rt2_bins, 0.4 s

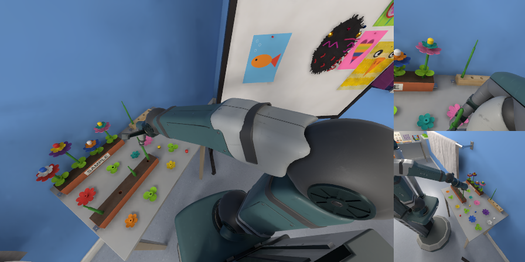R 411 266 192, -4 37 -93, 99 12 0, 0, tips 15 37 124, 16 55 125, 7 45 63. Base. Camera 15 148 637, 64 -21 -74, -32 -95 0

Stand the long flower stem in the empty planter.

0 128 131 118 128 127 129 255 128 128 128 128 128 128 128 128 128 128 128 128
